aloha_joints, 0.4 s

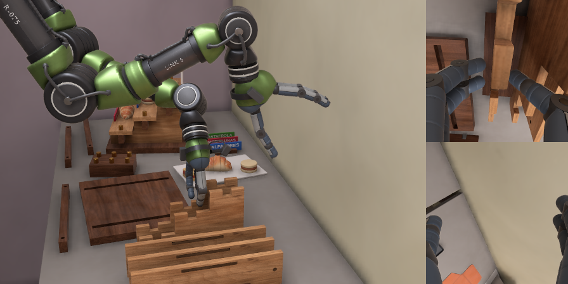R joints 11 22 96 0 -109 0, 692 -345 372, 74 -15 -65, 64 -13 76, 126, tips 0 -75 146, 12 74 147, -12 74 147. L joints -34 26 53 38 -58 112, 522 -146 130, 0 0 -100, 4 -100 0, 26, tips 0 22 145, 12 -21 147, -12 -21 147. Torso joints 816. Base. Camera 308 -1334 753, 19 91 -37, 98 -21 0
[-0.593, 0.454, 0.923, 0.655, -1.021, 1.955, 0.20, 0.000, 0.022, 0.145, 0.012, -0.021, 0.147, -0.012, -0.021, 0.147, 0.199, 0.392, 1.668, 0.002, -1.898, 0.002, 1.00, 0.000, -0.075, 0.146, 0.012, 0.074, 0.147, -0.012, 0.074, 0.147, 0.816, 0.000, 0.000, 0.000]

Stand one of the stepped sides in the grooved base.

[-0.593, 0.482, 0.812, 0.690, -0.955, 1.892, 0.21, 0.000, 0.022, 0.146, 0.012, -0.021, 0.147, -0.012, -0.021, 0.147, 0.199, 0.392, 1.669, 0.002, -1.898, 0.002, 1.00, 0.000, -0.075, 0.146, 0.012, 0.074, 0.147, -0.012, 0.074, 0.147, 0.816, 0.000, 0.000, 0.000]
